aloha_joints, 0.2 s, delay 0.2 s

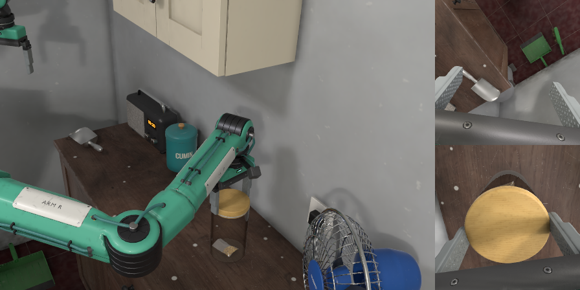R joints -37 80 51 82 80 -101 -70, 394 -768 177, 1 0 -100, -80 59 -1, 97. L joints 117 5 -92 74 -64 98 -110, 574 -70 393, 0 0 -100, 0 100 0, 110. Torso joints 604. Camera -550 -915 917, 84 17 -52, 21 -98 3
[2.041, 0.094, -1.611, 1.287, -1.120, 1.705, -1.926, 1.00, -0.647, 1.397, 0.888, 1.430, 1.395, -1.769, -1.215, 0.89, 0.604]

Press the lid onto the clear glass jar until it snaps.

[2.044, 0.098, -1.609, 1.294, -1.119, 1.704, -1.923, 1.00, -0.646, 1.388, 0.890, 1.441, 1.386, -1.771, -1.211, 1.00, 0.604]
